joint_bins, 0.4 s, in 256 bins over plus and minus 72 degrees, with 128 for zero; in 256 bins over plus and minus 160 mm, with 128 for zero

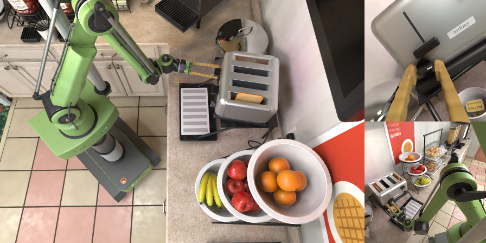R joints -74 37 164 -91 40 113, 410 648 1162, 83 56 0, 51 -77 -39, 31. Torso joints 383. Camera 757 53 2175, -26 26 -93, 71 70 0

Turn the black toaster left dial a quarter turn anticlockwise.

128 127 128 129 128 71 1 128
